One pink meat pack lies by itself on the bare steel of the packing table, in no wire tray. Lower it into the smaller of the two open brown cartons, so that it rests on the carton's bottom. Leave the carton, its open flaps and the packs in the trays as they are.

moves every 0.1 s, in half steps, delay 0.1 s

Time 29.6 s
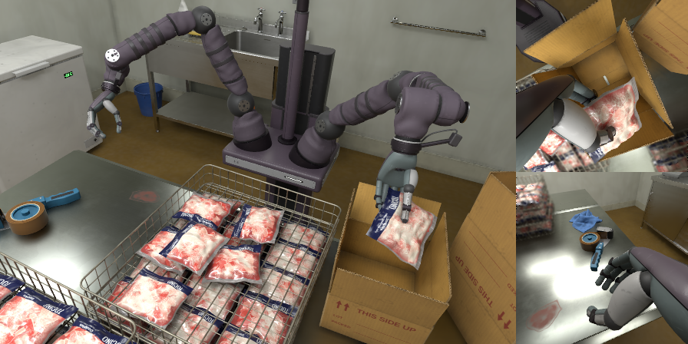C536 R373670530537580454414511450038t515516639i521568640m504569640r487569636l472571621e450588606 L583637394483555418489417446011t518472639i521444642m505449641r487451637l472451621e614606507

hold
hold
hold
hold
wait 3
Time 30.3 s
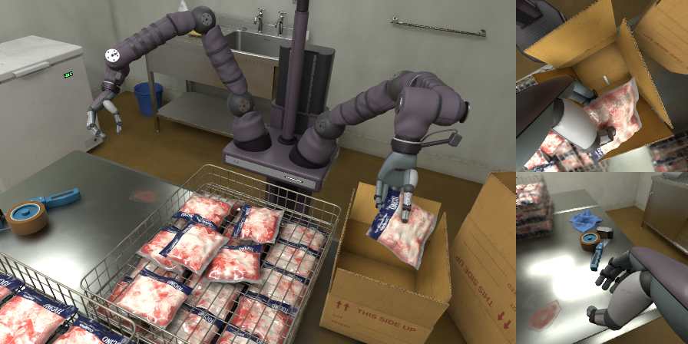C536 R373670530537580454414511450038t515516639i521568640m504569640r487569636l472571621e450588606 L583637394483555418489417446011t518472639i521444642m505449641r487450637l472451621e614606507

hold
hold
hold
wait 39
L498514501503500500500
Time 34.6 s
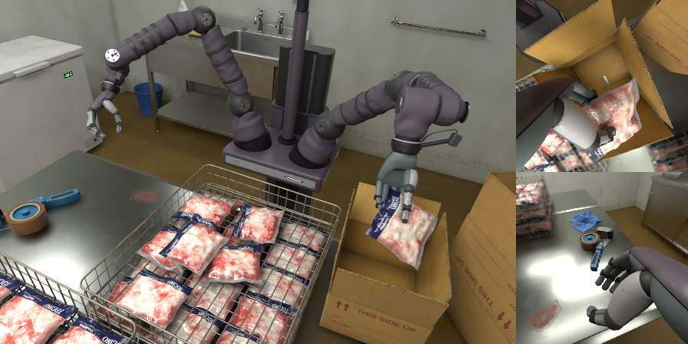C536 R373670530537580454414511450038t515516639i521568640m504569640r487569636l472571621e450588606 L583637394483555419489417446011t518472639i521444642m505449641r487450637l472451621e614606507

L499534498504500499500
L498560494507500499500
L497578490509500498500
L496596488510500497500
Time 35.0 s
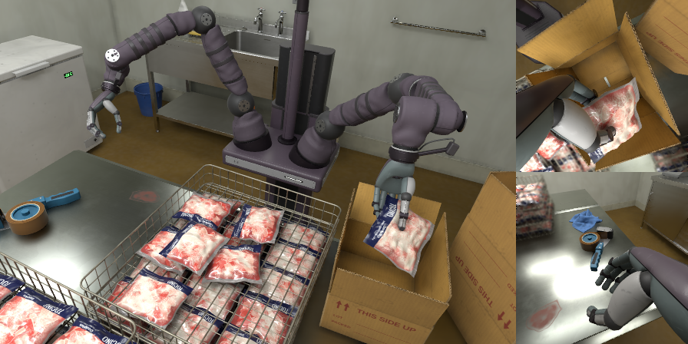C536 R373670531537580454414511450038t515516639i521568640m504569640r487569636l472571621e450588606 L583644393483558420489418443011t518472639i521444642m505449641r487450637l472451621e615607506

L495606486510500497500
L494612489510500497500
L495614494510500497500
L498614497509500498500e514544472
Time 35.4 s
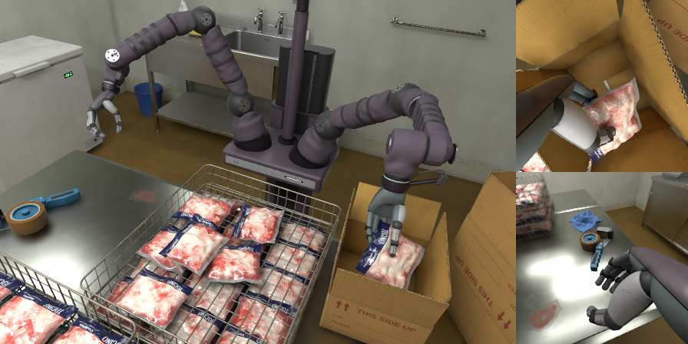C536 R373670530537580454414511450038t515516639i521568640m504569640r487569636l472571621e450588606 L582663391485563424487423438011t518472639i521444642m505449641r487450637l472451621e616613501

L500612500
L501604502
L500590503498500501500
L501576504496500501500
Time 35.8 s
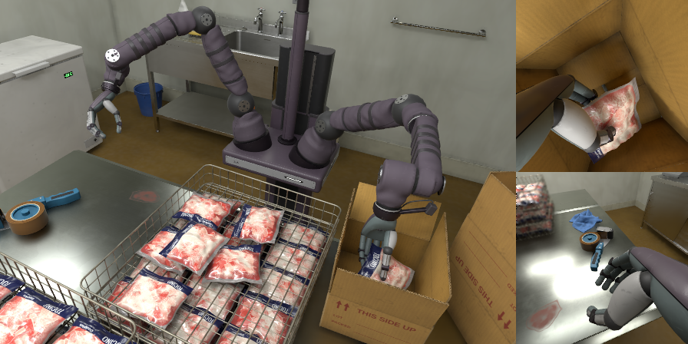C536 R373670530537580454414511450038t515516639i521568640m504569640r487569636l472571621e450589606 L582685390485566426487425436011t518472639i521444642m505449641r487450637l472451621e619621496

L501564504494500502500
L501552504494500502500
L501542504494500502500
L501532504t498491498i499507497m500502499r501500499l500496500
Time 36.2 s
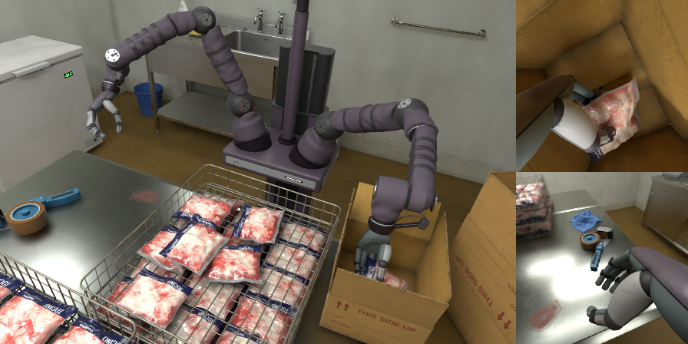C536 R373670530537580454414511450038t515516639i521568640m504569640r487569636l472571621e450589606 L582694390484563424487423438011t518472639i521444642m505449641r487450637l472451621e621623496

L500524503496500501500t498498499i500501498m499496499r501494499l500490500
L501514502t498503500i500498499m499493500r501492499l501492499
Lt498503500i500498499m500493499r500491499l500490500
Lm500495500r500494499
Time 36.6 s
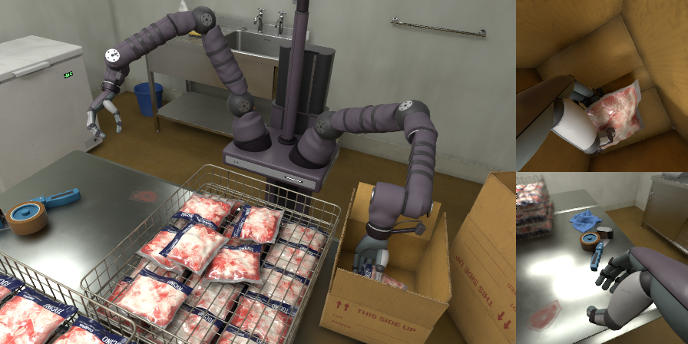C536 R373670530537580454414511450038t515516639i521568640m504569640r487569636l472571621e450589606 L582699390484562423488421440018t516474639i521441641m504443641r487443636l473443620e622624496

Li500500499r500496499
Lm500501500r501500500
Li500502499m500501500r500501500
Lm500502500
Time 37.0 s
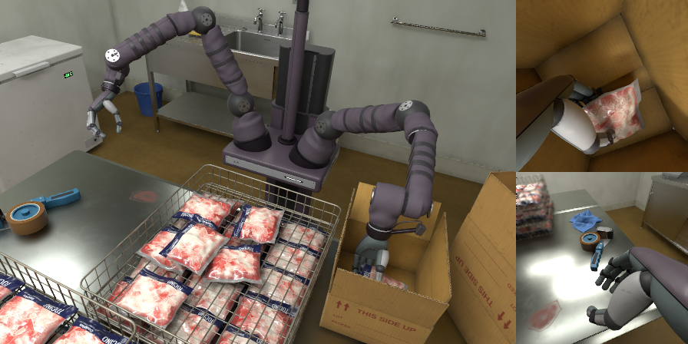C536 R373670530537580454414511450038t515516639i521568640m504569640r487569636l472571621e450589606 L582699390484562423488421440022t515476639i521438641m504439641r488438636l473437621e622625496

Lt500503500i500500499m500498500r500498500l500497500
L500498503504500499500
L501500504509500498500t500503500i500499499m500497499r500498500l500497500
L501502507515500496500t500504500i500497500m500496500r500497500l500497500
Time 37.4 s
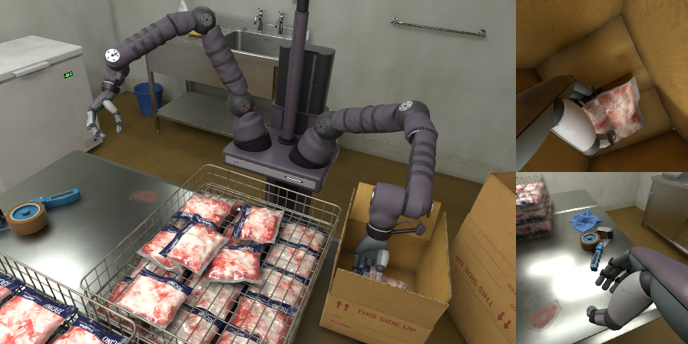C536 R373670531537580454414511450038t515516639i521568640m504569640r487569636l472571621e450589606 L582699390484563424487423438027t515478639i521437640m504437640r488437636l472434621e622625495

L502504509519500495500t500503500m500497500
L501502512524500494500t500505500i500495500m500496500r500495500l500495500
L503504513526500495500t500503500i500497500m500498500r500497500l500497500
L501502514526500495500t500506500i500494499m500494500r500495500l500494500
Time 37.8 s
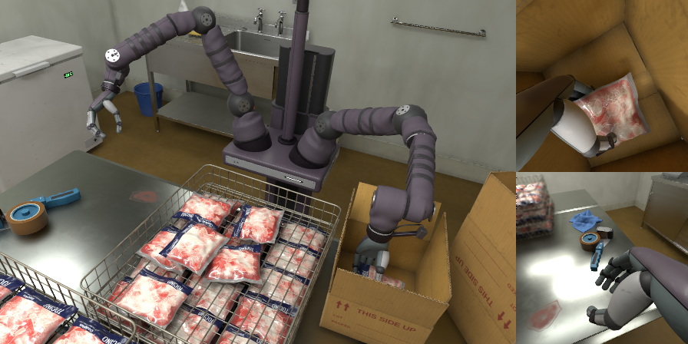C536 R373670530537580454414511450038t515516639i521568640m504569640r487569636l472571621e450589606 L582701392486573433485432429037t515483639i521430641m504432641r488432636l472430621e618627492

L504502515525500496500t500503500i500497499m500496499r500498500l500497500
L504500518524500494500t500506500i500493499m500492499r500494500l500494500
L505498519524500494500t500503500i500496500m500497500l500497500
L504500522525500493500t500506500i499493500m500495500r500493500l500494500
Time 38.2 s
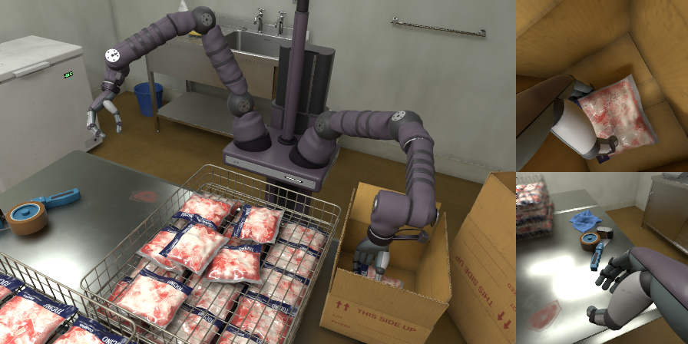C536 R373670530537580453414511450038t515516639i521568640m504569640r487569636l472571621e450589606 L583702396489582444483443419050t515489639i521423640m504424640r488426636l472424621e615630488

L504500522526500495500
L504498522525500496500t500506500i499494500m500494500r500495500l500494500
L506498524525500496500t500505500i500498500m500495500r500496500
L503488520518500496500t500505500i501498501m500494500r500496500l500495500
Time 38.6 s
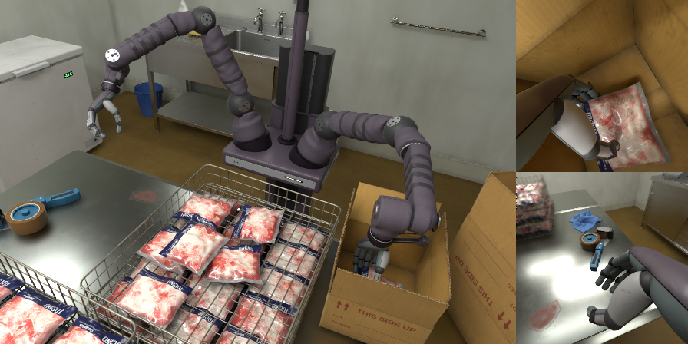C536 R373670530537580454414511450038t515516639i521568640m504569640r487569636l472571621e450589606 L584702399491589456482455413061t515494639i520417640m504419641r488420636l472418621e611633485

L501478514i501500501m500497500r500497500
L502458509500500500500i501501500m501500500
L502442509496500501500i500502500m500502500
L502424509491500502500
